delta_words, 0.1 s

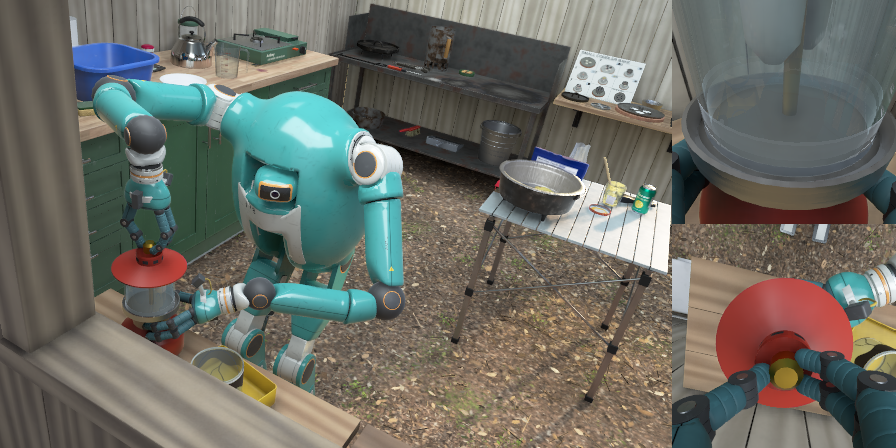R -298 642 1002, 0 100 1, 97 0 -23, 17, tips 0 -18 145, 12 16 146, -12 16 146. L -292 829 1001, -95 26 -17, -18 1 98, 76, tips 0 47 146, 12 -42 147, -12 -51 147. Base. Camera 912, 6 48 88, 99 -13 0

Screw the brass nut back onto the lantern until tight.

R right 2 cw 18 close 15t500525488i500483493m500483493 L right 1 down 1 tipaway 0 close 15t500475497i500521497m500517500 B500500500
